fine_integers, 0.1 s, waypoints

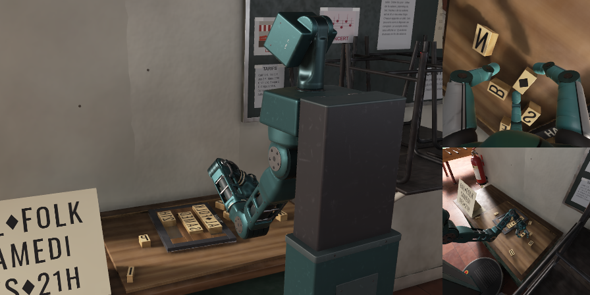R 541 -175 45, 0 -36 -93, -1 93 -36, 68, tips 0 -42 153, 37 21 152, -37 21 152. Base. Camera -847 669 765, 86 -43 -28, -45 -89 1
54128,-17530,4488,-127,30872,-5764,6807,0,-4223,15252,3660,2113,15228,-3681,2125,15217,0,0,0

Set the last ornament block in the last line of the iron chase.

54134,-17531,4280,-168,30828,-5760,5294,0,-3783,15256,3308,1925,15231,-3330,1938,15222,22,1,3
